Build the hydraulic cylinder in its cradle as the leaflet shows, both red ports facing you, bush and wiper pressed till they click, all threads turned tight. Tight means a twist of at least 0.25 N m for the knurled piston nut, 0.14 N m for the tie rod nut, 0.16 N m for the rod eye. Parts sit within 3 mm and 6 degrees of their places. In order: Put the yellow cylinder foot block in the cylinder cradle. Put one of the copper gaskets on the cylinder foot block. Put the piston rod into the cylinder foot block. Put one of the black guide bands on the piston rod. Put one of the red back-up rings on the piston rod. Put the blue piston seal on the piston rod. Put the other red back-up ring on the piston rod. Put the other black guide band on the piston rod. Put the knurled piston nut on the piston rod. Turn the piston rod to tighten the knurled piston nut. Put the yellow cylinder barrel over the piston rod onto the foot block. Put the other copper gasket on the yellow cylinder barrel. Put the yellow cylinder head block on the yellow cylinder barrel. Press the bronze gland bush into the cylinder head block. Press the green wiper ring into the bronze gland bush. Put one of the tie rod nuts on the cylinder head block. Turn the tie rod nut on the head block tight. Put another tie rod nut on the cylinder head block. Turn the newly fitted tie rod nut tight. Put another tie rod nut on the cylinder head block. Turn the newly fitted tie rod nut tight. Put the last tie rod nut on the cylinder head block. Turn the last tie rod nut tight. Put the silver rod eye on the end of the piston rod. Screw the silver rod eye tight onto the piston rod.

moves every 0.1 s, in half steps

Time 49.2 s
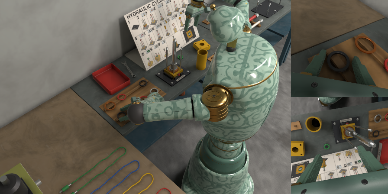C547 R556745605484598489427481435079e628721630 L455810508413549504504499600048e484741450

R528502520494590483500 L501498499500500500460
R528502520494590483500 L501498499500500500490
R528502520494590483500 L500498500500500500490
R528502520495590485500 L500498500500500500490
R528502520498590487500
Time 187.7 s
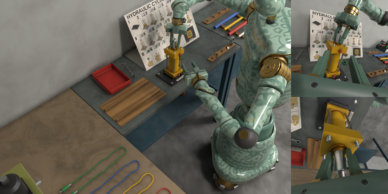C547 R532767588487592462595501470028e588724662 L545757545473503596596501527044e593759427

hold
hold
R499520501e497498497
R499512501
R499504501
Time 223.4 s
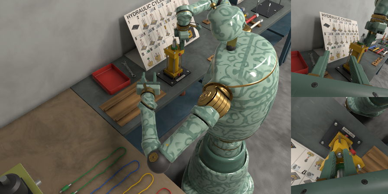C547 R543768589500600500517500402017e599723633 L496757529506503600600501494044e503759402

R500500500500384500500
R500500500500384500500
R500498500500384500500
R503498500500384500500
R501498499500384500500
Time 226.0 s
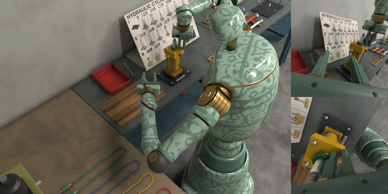C547 R543768589500600500597500475012e600719633 L496757529506503600600501494044e503758402

R500500500500616500500
R501500501500614500500
R501500501500614500500
R501500501500616500500
R500500500500616500500
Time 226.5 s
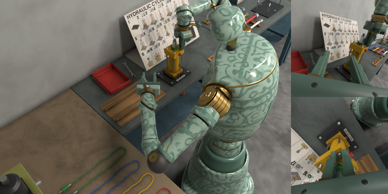C547 R543768589500600500523500403012e599723633 L496757529506503600600501494044e503758402

R500500500500616500500
R501500501500616500500
R501500501500616500500e500508500
R501500501500616500500
R501500501500614500500
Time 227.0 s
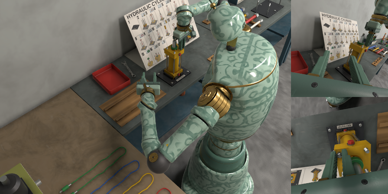C547 R543768589499600500424500435012e599726633 L496757529506503600600501494044e503759402

R501500501500614500500
R501500501500616500500
R501500501500616500500
R501500501500614500500
R501500501500616500500
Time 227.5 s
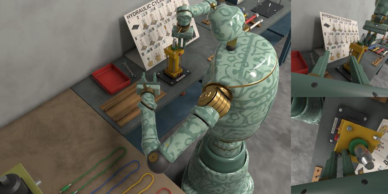C547 R543768589499600501407499537012e598731633 L496757529506503600600501494044e503758402

R501500501500616500500
R501500501500608500500
R501500501500566500500
R501500501499524501510
R501500501499504501505
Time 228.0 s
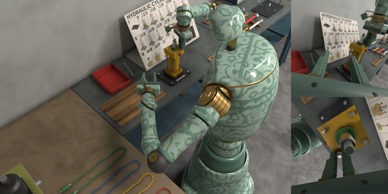C547 R542768589499600501457499590012e597735632 L496757529506503600600501494044e503758402

hold
hold
R501498499501490499500
R501498499501450499500
R500500500500408500500
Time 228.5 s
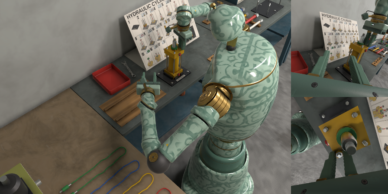C547 R543768589500600501443499582017e597734632 L496757529506503600600501494044e503759402

R500500500500388500500
R501498499500384500500
R500498500500386500500
R500498500500386500500
R500498500500384500500
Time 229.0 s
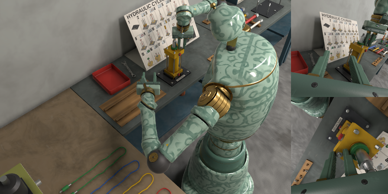C547 R543768589500600500401500489017e598729633 L496757529506503600600501494044e503759402

R501500499500384500500
R501500499500386500500
R500498500499386501500
R501498501499384501500
R503500500500384500500
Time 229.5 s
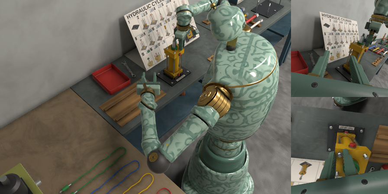C547 R543768589500600500464500407017e599724633 L496757529506503600600501494044e503759402

R501500499501386501500
R500498500501386501500
R500498500500384500500
R500500500500384500500
R501500499500384500500
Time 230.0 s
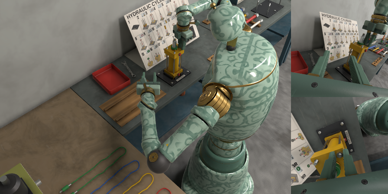C547 R543768589499600501566501425017e600721633 L496757529506503600600501494044e503759402

R501498499500386500500
R500498500500386500500
R500500500500384500500
R500500500500384500500
R501498499500386500500
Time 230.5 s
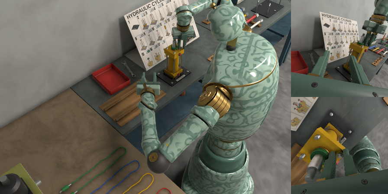C547 R543768589499600500597500524017e600718633 L496757529506503600600501494044e503759402

R501498499500384500500
R500498500500392500500
R500500500500434500500
R500500500500476500500
hold
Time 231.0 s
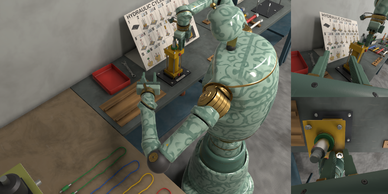C547 R542768589500600500555500583017e601716633 L496757529506503600600501494044e503759402

hold
R501498499500502500483
hold
hold
hold
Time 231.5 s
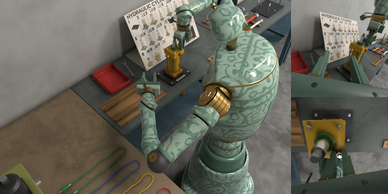C547 R542768589500600500556500583012e600716633 L496757529506503600600501494044e503759402

R501500499500508500500
R501500499500548500500e500498500
R503500500500592500500
R501500499500612500500
R501500499500614500500
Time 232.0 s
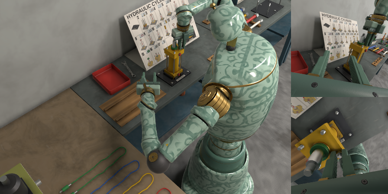C547 R543768589500600500596500529012e600717633 L496757529506503600600501494044e503758402

R501500499500614500500
R501500499500616500500
R501500499500616500500
R500500500500616500500
R500500500499614501500
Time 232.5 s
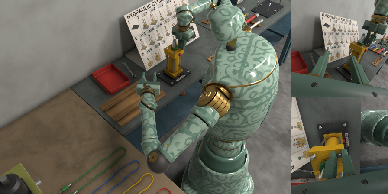C547 R543768589500600501570501429012e600720633 L496757529506503600600501494044e503758402

R500500500499614501500
R500500500500616500500
R500500500500616500500
R500500500500616500500
R500500500500616500500
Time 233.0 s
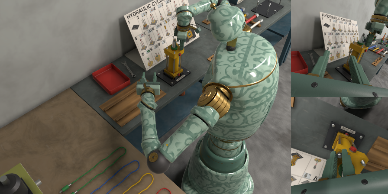C547 R543768589500600501469500405012e599725633 L496757529506503600600501494044e503758402

R500500500500616500500e501506501
R501500501500614500500
R500500503500614500500
R500500503500616500500
R500500503500616500500
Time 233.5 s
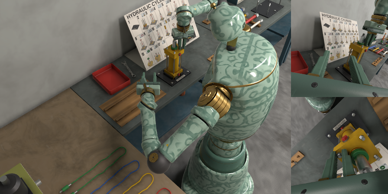C547 R543768589500600501401500484012e598728633 L496757529506503600600501494044e504759402

R500500503500616500500
R501500501500614500500
R501500501500616500500
R503500503500616500500
R503500503500608500500
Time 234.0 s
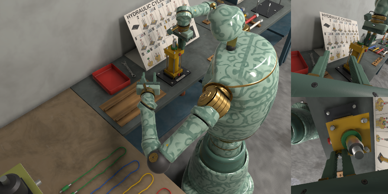C547 R542768589499600500439499580012e597733633 L496757529506503600600501494044e504759402

R503500503500566500500
R503500503500524500510
R503500503500504500505
hold
hold
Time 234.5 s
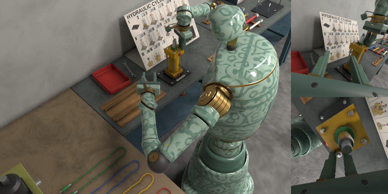C547 R543768589499600500457500590017e597735632 L496757529506503600600501494044e504759402

R500498497500490500500
R500498497500450500500
R500498500500408500500
R501500501500388500500
R501500499501386501500
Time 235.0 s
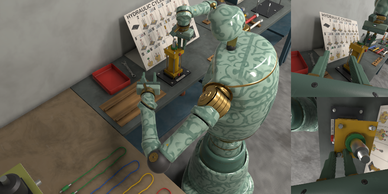C547 R543768589500600500409500542017e598732633 L496757529506503600600501494044e504759402

R501498499501386501500
R500498500500386500500
R500498500500384500500
R500500500500384500500
R501500499500384500500
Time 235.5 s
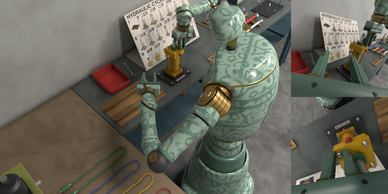C547 R543768589500600500421500439017e599727633 L496757529506503600600501494044e504759402

R501498499500384500500
R500498500501386501500
R500500500500386500500
R503500500500384500500
R501498499500384500500
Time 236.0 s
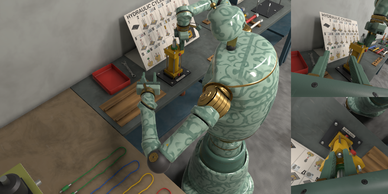C547 R543768589500600500518501402017e599723633 L496757529506503600600501494044e504759402

R501498499500386500500
R500498500500386500500
R501500501500384500500
R500500500500384500500
R501498499500384500500
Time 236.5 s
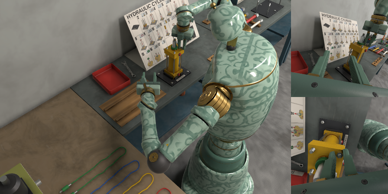C547 R543768589500600501596500470017e600719633 L496757529506503600600501494044e504759402

R501498499500386500500
R500500500500386500500
R500500500500384500500
R500498500500384500500
R501498499500392500500
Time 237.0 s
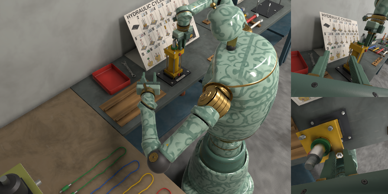C547 R543768589499600501571500571017e600717633 L496757529506503600600501494044e504759402

R501500499500434500500
R500500500500478500500
hold
R501498499500500500500
hold
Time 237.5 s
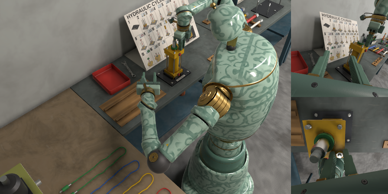C547 R543768589499600500556500583017e601716633 L496757529506503600600501494044e504759402

hold
R501500501500500500483
hold
hold
R500500500
R500500500500508500500
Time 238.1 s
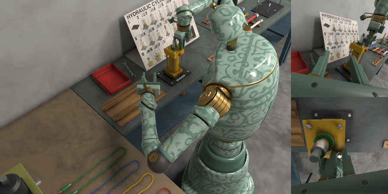C547 R543768589499600500556500583012e601716633 L496757529506503600600501494044e504759402

R500500500500546500500
R500500500500588500500
R500500500500606500500e497504500
R500500500500610500500
R500500500500612500500
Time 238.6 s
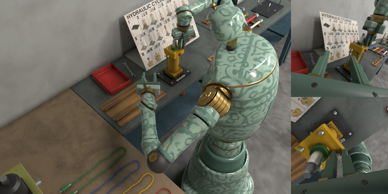C547 R543768589500600501598500522012e600717633 L496757529506503600600501494044e503758402

R501500501499612501500
R501500501499610501500
R501500501500610500500
R501500501500610500500
R501500501500610500500
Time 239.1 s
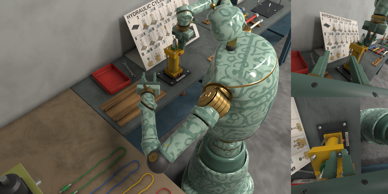C547 R543768589499600500568501426012e600721633 L496757529506503600600501494044e503758402

R501500501500610500500
R501500501500610500500
R501500501500610500500
R501500501500610500500
R501500501499612499500
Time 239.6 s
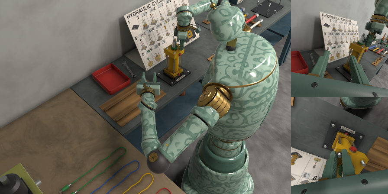C547 R543768589499600501471500404012e599725633 L496757529506503600600501494044e503758402

R501500501499612499500
R501500501500610500500
R501500501500610500500
R501500501500610500500e499508499
R501500501500610500500
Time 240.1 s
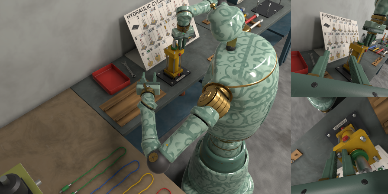C547 R543768589499600500403499478012e599728633 L496757529506503600600501494044e503758402

R501500501500610500500
R501500501500612500500
R501500501499612499500
R501500501499606499500
R500500500500568500500
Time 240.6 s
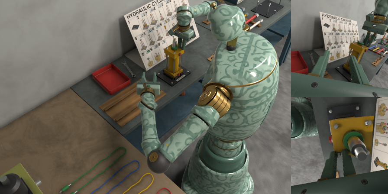C547 R543768589500600500430500571014e598733633 L496757529506503600600501494044e504759402

hold
hold
hold
R500500500500500500510
R500500500500500500504
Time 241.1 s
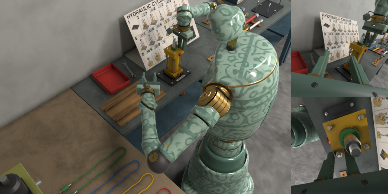C547 R543769589500600500438500578024e598734633 L496757529506503600600501494044e504759402

R501486501
R506462503
R524470522500484500500
R554508550500458500500
R571538568501434501500
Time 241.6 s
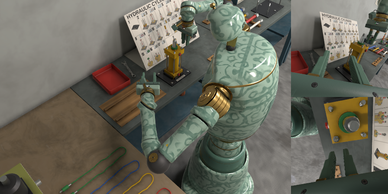C547 R550766597499600500423499563018e607730634 L496757529506503600600501494044e504759402

R571542565501418501500
R563538558500408500500
R559538557501404499500
R560540558503404500500
R563538555501404501500
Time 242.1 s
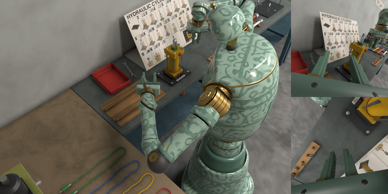C547 R568778613499600500402499481018e637723629 L496757529506503600600501494044e504759402

R564538551500404500500
R566538550501404499500e564468463
R568538547503406500500e558470461
R571538544501406501500e551466460
R574538541500404500500e544464461
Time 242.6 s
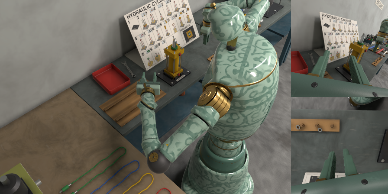C547 R587789626499600500453500411018e655714619 L496757529506503600600501494044e504759402

R574538538501404499500e535468465
R575538537503404500500e528470466
R575538537503404500500e520472472
R575538537501404499500e519476477
R575540537501404499500
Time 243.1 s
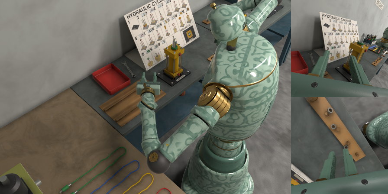C547 R607800637500600501541501409018e662706610 L496757529506503600600501494044e504758402

R568536533501414499500
R555526526501432499500
R536516517501456499500
R516506506500480500500
hold
